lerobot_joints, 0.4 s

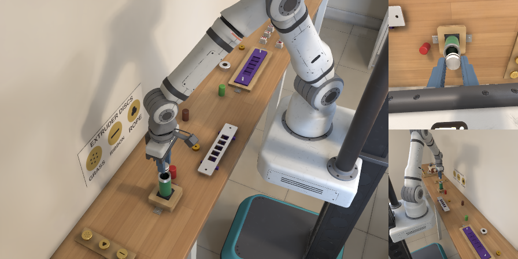R joints -48 26 107 0 46 48, 395 378 175, 0 0 -100, 1 100 0, 25. Torso joints 573. Base. Camera 47 1035 1102, 25 -64 -73, -92 -38 2
{"j1.pos": -48.3, "j2.pos": 26.1, "j3.pos": 107.5, "j4.pos": 0.4, "j5.pos": 46.3, "j6.pos": 48.4, "grip.pos": 22, "t1.pos": 572.9, "forward.pos": 0.0, "left.pos": 0.0, "turn_left.pos": 0.0}

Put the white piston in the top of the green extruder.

{"j1.pos": -47.9, "j2.pos": 27.3, "j3.pos": 108.2, "j4.pos": 0.4, "j5.pos": 44.4, "j6.pos": 47.9, "grip.pos": 19, "t1.pos": 572.9, "forward.pos": 0.0, "left.pos": 0.0, "turn_left.pos": 0.0}
